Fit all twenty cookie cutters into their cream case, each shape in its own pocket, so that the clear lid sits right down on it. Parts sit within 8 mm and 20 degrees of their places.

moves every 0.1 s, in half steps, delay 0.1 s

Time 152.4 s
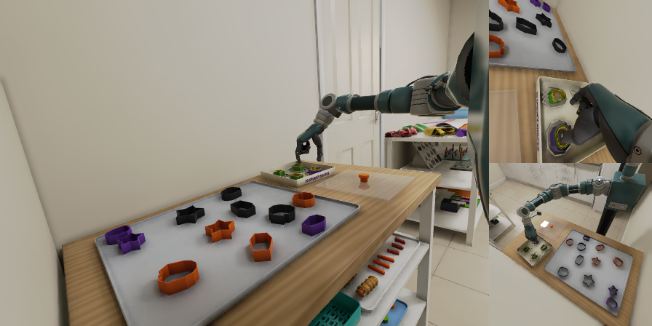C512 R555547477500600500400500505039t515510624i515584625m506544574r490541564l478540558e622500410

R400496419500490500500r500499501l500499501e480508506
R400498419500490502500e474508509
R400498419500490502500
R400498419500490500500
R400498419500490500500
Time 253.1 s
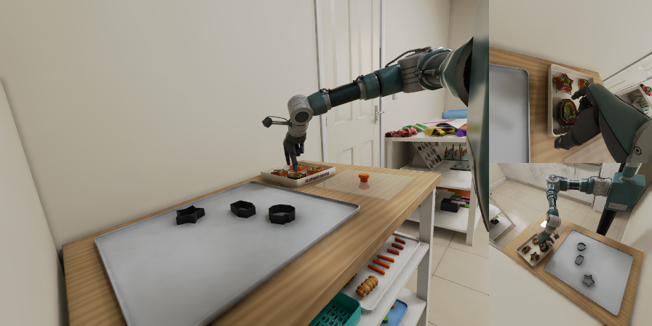C512 R535547460500600500491500600061t515495624i515599625m506543574r490541565l478539559e617482412

R462500376500422500500
R462500376498422500500
R462504376498422502500
R462510376498422502500
R461520378498422500500e487496505
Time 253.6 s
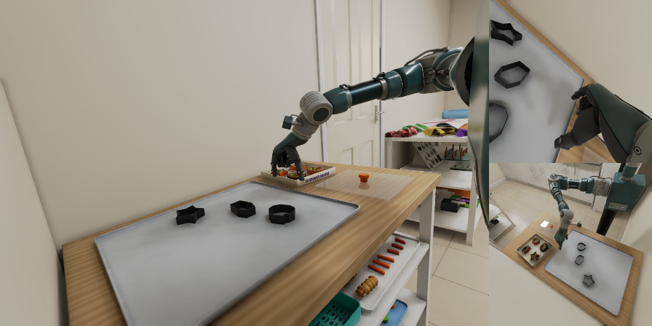C512 R525547428501600500428500569061t515495624i515599625m506543574r490540566l478539559e625484409

R464524387498428500500e478490510
R469524400498436502500e471492511
R477520422498452502500e478500510
R484514448500468502500e480506508
R492506470500482500500e493512505
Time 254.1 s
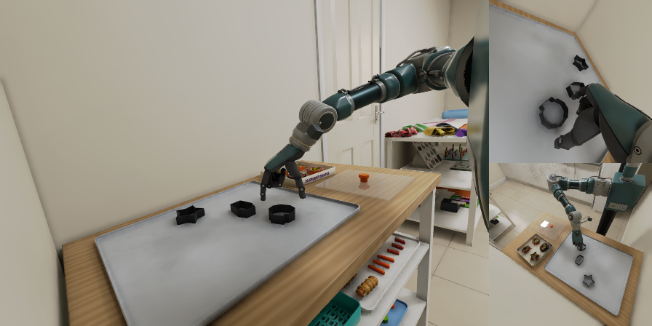C512 R516552400500600500401500515061t515495624i515599625m506543574r490540566l478539559e618483412

R497502485e498506502
R499502494498498500500
hold
hold
hold
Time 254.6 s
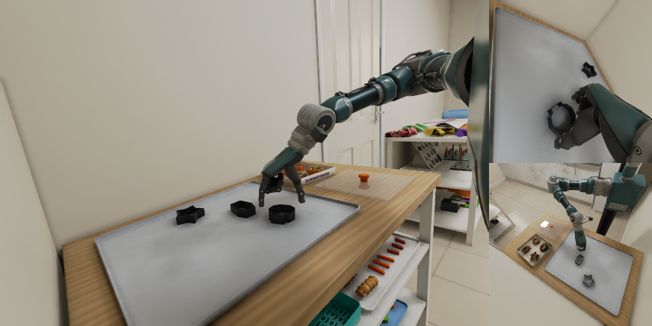C512 R515553397500600500400500507061t515495624i515599625m506543574r490540566l478539559e617484412

hold
hold
R500500498
hold
R500500498
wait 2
R501510496t500504500i500496500
R501522494502502500500t500505500i500494500
R499526494t500505500i500494500
R499520496t500505500i500495500
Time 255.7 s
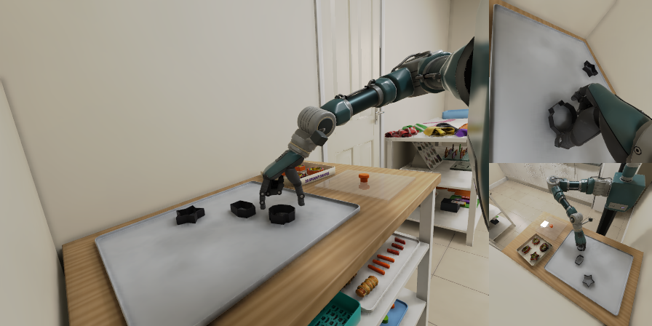C512 R515556397500600500400500507056t515498624i515595625m506543574r490540566l478539559e616485413

R500514498t500505500i500494500
R500508498t500505500i500494500
Rt500505500i500494500
Rt500505500i500494500
Rt500503500i500497500
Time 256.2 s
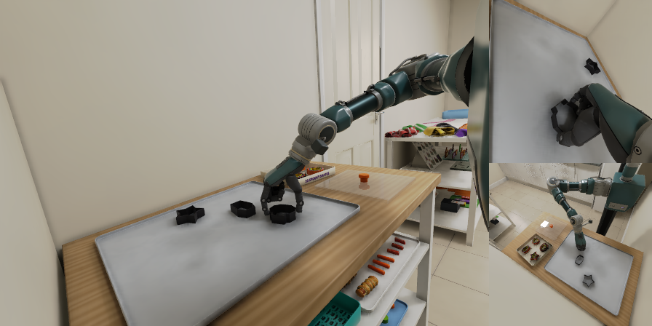C512 R515559397500600500400500508045t515505624i515586625m506543574r490540566l478539559e615486413

Rt500507500i500493500m500500498r500500499l501500499
Rt501512500i501489500m500500497r500500497l501500497
Ri501488500m500500497
R499496496t501513500i501487500m500500497r500500497
R501484496m500500497r500500497l500500498
R500468498t500513500m500500497l500500498
R502452500500502500500m500500497r500500497l500501498
